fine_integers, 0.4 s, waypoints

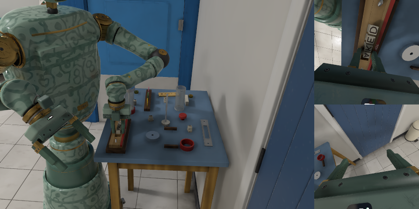R 480 -313 267, 76 16 -63, 20 -98 0, 110. L 309 40 50, 1 0 -100, 85 53 1, 30. Base. Camera 920 -641 717, -45 73 -51, 84 54 3
47980,-31307,26656,-27481,-2830,-13010,11000,30853,4048,4986,15254,27346,46,2989,0,0,0

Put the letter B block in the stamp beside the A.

47978,-31303,26664,-27475,-2829,-13023,11000,31219,6376,8444,15120,27430,32,2989,28,-3,-4
